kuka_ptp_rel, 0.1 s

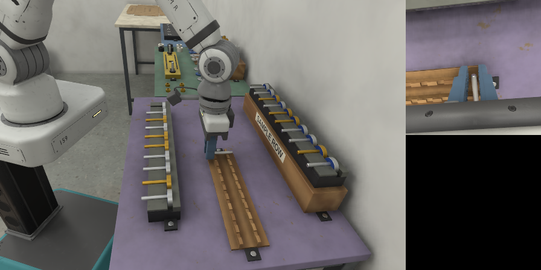R joints 2 32 107 0 41 -25, 574 -19 26, 0 0 -100, -39 92 1, 14. Torso joints 433. Camera 653 -493 404, -17 81 -57, 97 25 7

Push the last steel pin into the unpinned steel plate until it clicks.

PTP_REL {A1 0.03, A2 0.10, A3 -0.12, A4 0.00, A5 0.05, A6 -0.03}
GRIP(0.0)
